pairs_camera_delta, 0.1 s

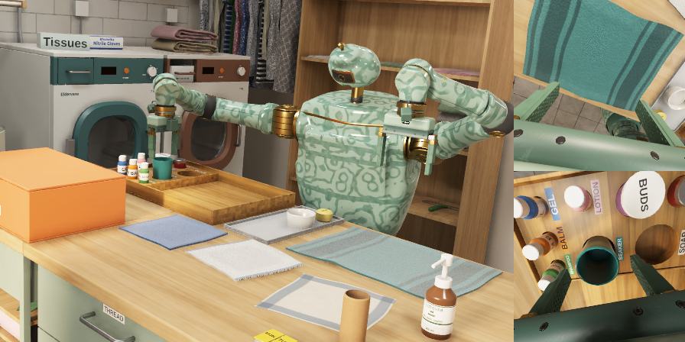R -300 -59 2090, -7 97 21, 61 -12 78, 86. L 353 -14 1565, -8 97 21, -84 -18 52, 110. Base. Camera 545, 8 -97 -22

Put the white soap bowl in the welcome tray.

R: position x=+4 y=-22 z=-8 rotation rx=+0.3 ry=-2.9 rz=-0.7 | L: position x=+0 y=+0 z=+0 | base forward=+0 left=+0 turn_left=+0.0
